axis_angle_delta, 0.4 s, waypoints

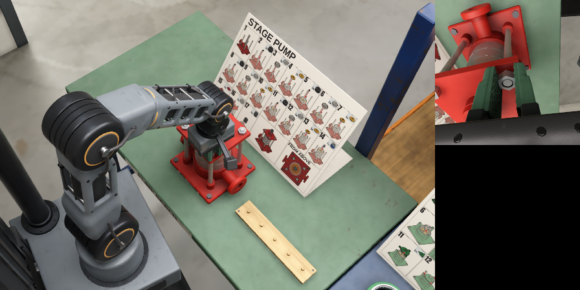R 360 87 199, 1 -1 -100, -99 -12 -1, 18. Base. Camera 45 -479 1254, 27 46 -85, 88 -48 2

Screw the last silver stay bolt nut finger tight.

position: 0.1 0.0 0.0; rotation: 0.01 0.00 -1.00 53.5; gripper: 0.0
base: 0.0 0.0 0.0
